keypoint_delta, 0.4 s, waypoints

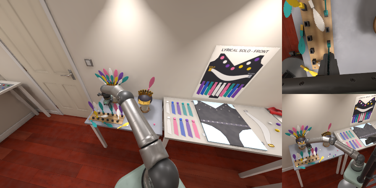R -317 722 660, 0 100 0, 17 0 99, 2. Base. Head -27 40. Camera 875, 0 64 77, 100 0 0

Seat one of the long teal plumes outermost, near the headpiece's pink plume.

R509450495500499504499499495 B500500500
